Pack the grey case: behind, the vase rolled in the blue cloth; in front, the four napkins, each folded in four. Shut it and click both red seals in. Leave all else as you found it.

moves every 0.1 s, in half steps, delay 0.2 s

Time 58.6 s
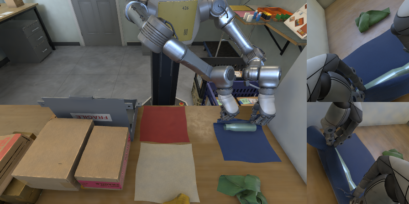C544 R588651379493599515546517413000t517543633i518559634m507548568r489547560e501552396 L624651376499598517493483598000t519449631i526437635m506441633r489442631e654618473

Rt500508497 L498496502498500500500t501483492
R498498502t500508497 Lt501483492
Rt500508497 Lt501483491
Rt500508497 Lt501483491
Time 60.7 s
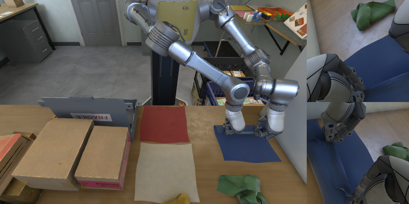C544 R587654362483593534543538418000t517543633i518559634m507548568r489547560e510559399 L624654360497593538492462592000t519449631i526437635m506441634r489443631e644610450

R498516486506500504500t500508497 L498514486508498500500t501483492
R496518488506500504500t500508497 L498516488506498500500t501483492
R498520492506500502500t500508497 L498518490506498500500t501483491
R498518494504500502500t500508497 L500518494506500500500t501483491
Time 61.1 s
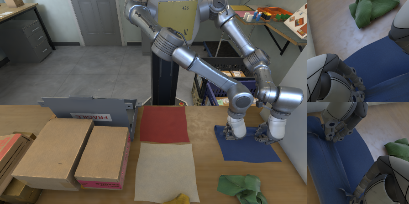C544 R587658359480590539541544420000t517543633i518559634m507548568r489547560e515566402 L624659356495590544491456589000t519449631i526437635m506441634r489443631e640608445

R496514498504500502500t500508498 L500512498t501483491
R496508502t500508498 L498508500502498500500t501483492
Rt500508497 L498504502t501483492
Rt500508497 Lt501483492
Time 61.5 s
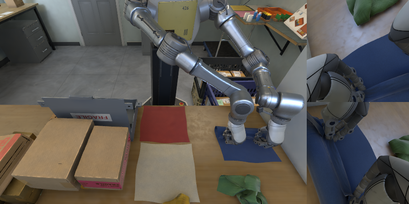C544 R587662358479588542541547422000t517543633i518559634m507548568r489547560e519572406 L624662356495588547490453588000t519449631i526437635m506441634r489443631e637607442

Rt500508497 L498498502t501483491
Rt500508497 Lt501483491
Rt500508497 Lt501483492
Rt500508497 Lt501483492
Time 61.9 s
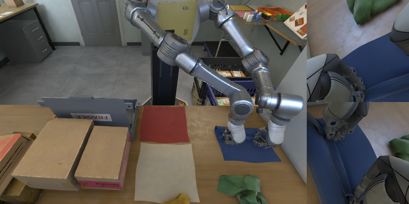C544 R587662358479588542541547422000t517543633i518559634m507548568r489547560e519572406 L624662356495588547490453588000t519449631i526437635m506441634r489443631e637607442

Rt500508497 Lt501483492
Rt500508497 Lt501483491
Rt500508497 Lt501483491m500505498
Rt500508497 Lt501483491
Rt500508497 Lt501483492
Rt500508497 Lt501483492i496516494
Rt500508498 Lt501485493i496515494
R496496502t500508498 L498496500t500495498i498510497m501502500r500498500
R496494500t500507498i501493498m500500501r500499501 L498496498t498509502i499501499m501497501r500494500
R498496500t500502499i501498499m500498504r500498504 L498496496t498513503i500499500m501495501r500493500
